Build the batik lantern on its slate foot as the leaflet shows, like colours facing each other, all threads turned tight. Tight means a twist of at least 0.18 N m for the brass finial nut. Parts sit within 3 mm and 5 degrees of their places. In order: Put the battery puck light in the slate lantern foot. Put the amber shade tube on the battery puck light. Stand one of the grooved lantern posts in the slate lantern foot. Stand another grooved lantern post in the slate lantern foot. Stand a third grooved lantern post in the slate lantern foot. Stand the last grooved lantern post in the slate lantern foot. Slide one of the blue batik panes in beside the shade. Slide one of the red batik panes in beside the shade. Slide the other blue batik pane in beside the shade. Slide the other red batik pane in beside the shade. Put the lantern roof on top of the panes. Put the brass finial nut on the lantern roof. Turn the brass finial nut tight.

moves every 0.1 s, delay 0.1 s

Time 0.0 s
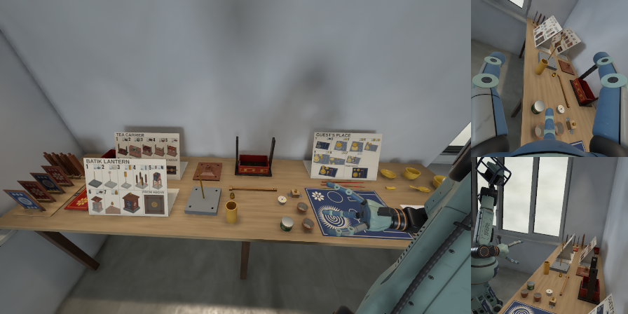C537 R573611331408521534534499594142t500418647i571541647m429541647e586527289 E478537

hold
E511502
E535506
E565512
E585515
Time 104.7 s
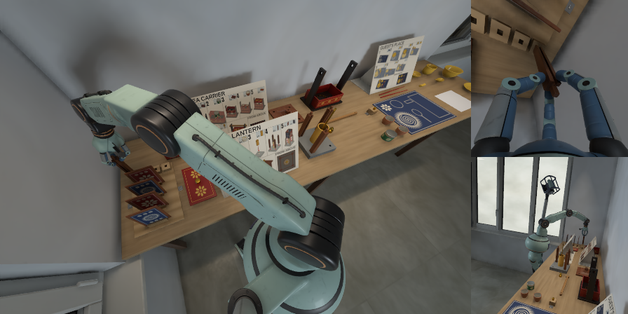C557 R372637340472595489411470466020t500483647i518509650m484508650e464555309 E468557

Rt500503499i489496498m512494497
Rt500505498i488496497m512495496
hold
Rt500506497
Rt500506497
hold
R500501500
R500497500
R500492500
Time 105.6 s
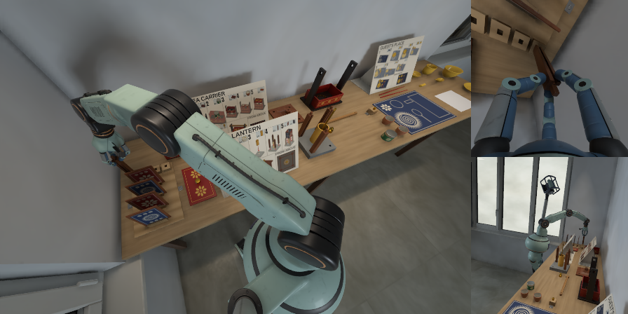C557 R372637340472595489411470466019t500485646i518508651m484508651e464555309 E468557

R499483500
R500477500
R500478500
R500483501
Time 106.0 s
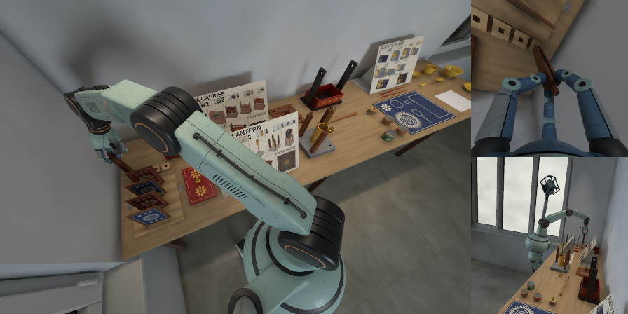C557 R372630340472595489411470466018t500485646i518509651m484508651e465552308 E468557

R500491500
hold
hold
hold
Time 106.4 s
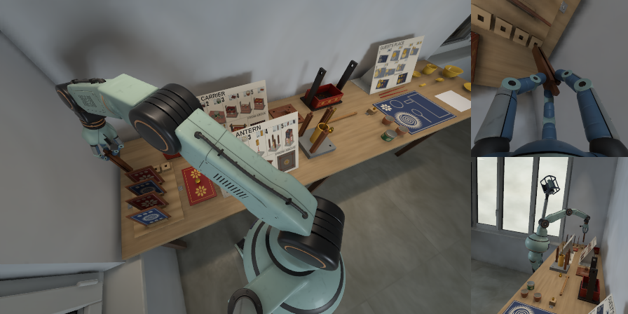C557 R372626340472595489411470467018t500485646i518509651m484508651e465552308 E468557

R504493502501500500500
R510485504502501500500
R520478508503503501500
R529475512505504501500
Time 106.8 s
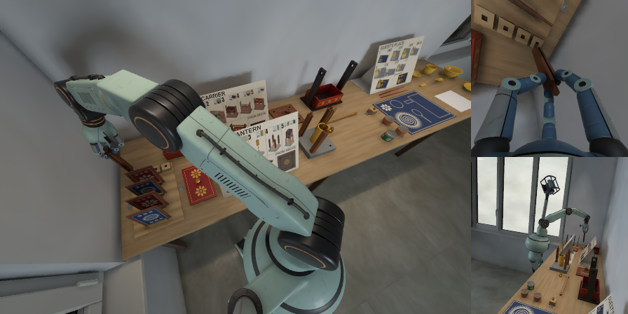C557 R374623341472595491411470467018t500485646i518509651m484508651e467548307 E468557

R541472516507506501500
R552469519508508501500
R558468520508509500500
R559470520508510499500
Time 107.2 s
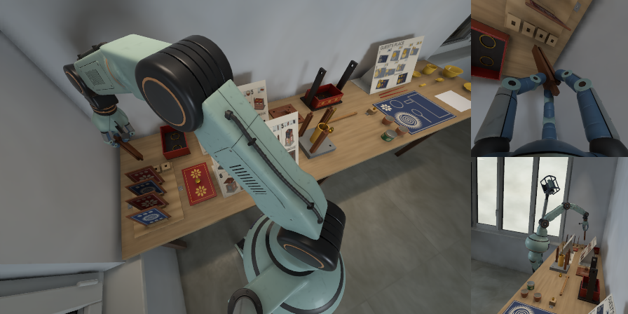C557 R394610349469595504408471473018t500485646i518509651m484508651e487525303 E468557

R559472520507511498500
R560473520505512498500
R561474520504512498500
R560475519503512497500
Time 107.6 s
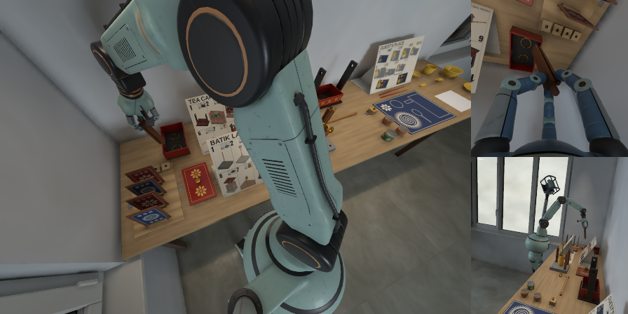C557 R420598358471594518405473486018t500485646i518509651m484508651e505512296 E468557

R561474518501513497500
R561475518500513498500
R563476517500513498500
R563476516499514498500
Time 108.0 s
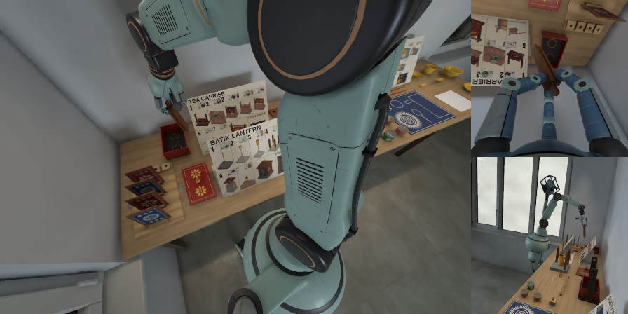C557 R443589365476594524403475501018t500485646i518509651m484508651e516507291 E468557

R563476516499514498500
R562477515499514498500
R563477515499514498500
R562478514499514498500
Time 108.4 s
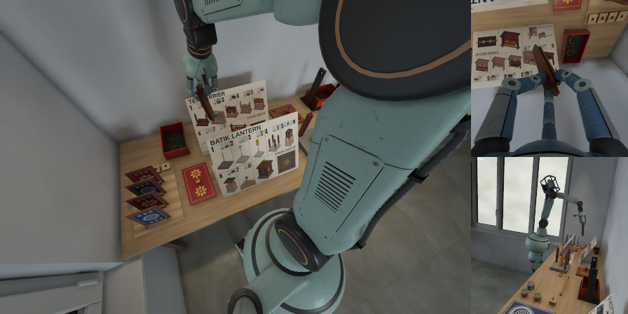C557 R470579371483595527405477521018t500485646i518509651m484508651e527503283 E468557

R563478513499515499500
R565478512499515499500
R564479511500515498500
R565480511500515498500
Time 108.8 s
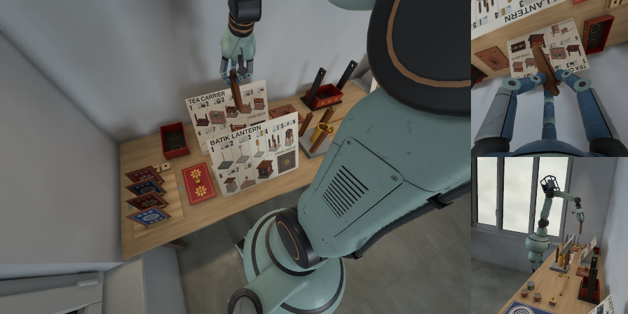C557 R498570376489595528411477541018t500485646i518509651m484508651e532502277 E468557

R566481510500515498500
R567484510500515498500
R567487509500514498500
R567489508500514498500
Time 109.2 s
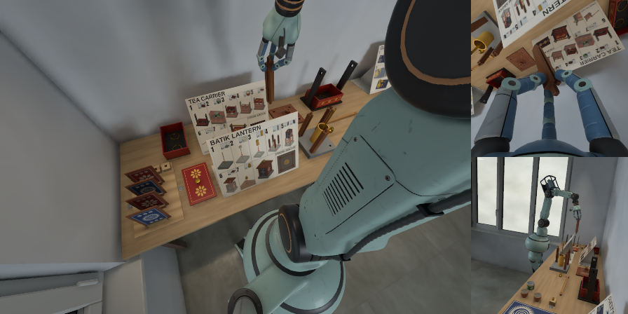C557 R530561381497595530424478561018t500485646i518509651m484508651e533501276 E468557

R568491507500514498500
R568494506500514499500
R570499506500513500500
R570502505500512502500
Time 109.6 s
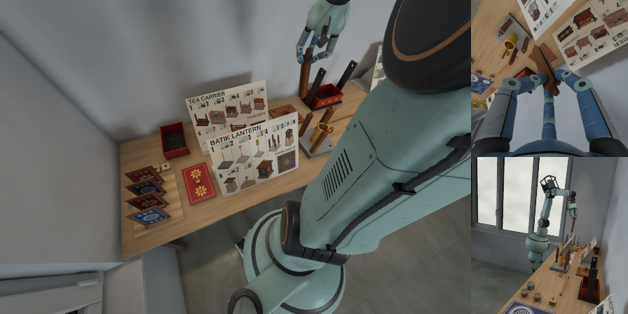C557 R559558383503595530437479575018t500485646i518509651m484508651e536502282 E468557

R569508504499511503500
R568514503499510504500
R567521502500509505500
R564528501501508506500
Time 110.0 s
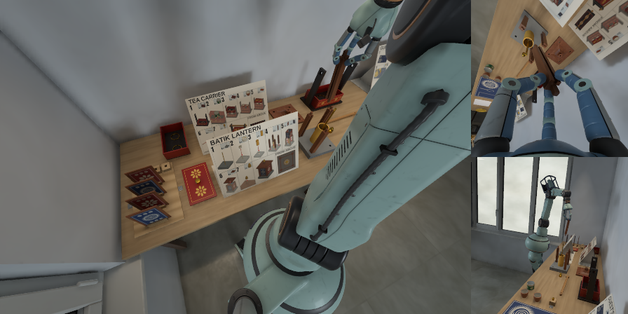C557 R588562385502596528451476584018t500485646i518509651m484508651e546505293 E468557

R558536500500507506500
R553542500500506506500
R545549500501504506500
R540556499501504506500
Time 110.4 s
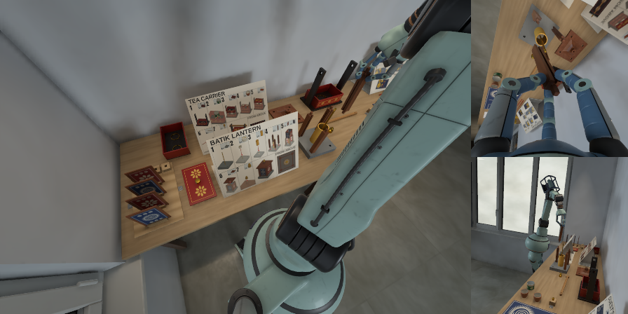C557 R609576385496596528460472588018t500485646i518509651m484508651e557510301 E468557

R531560499501503505500
R524562499500502503500
R516562499500501502500
R511556499
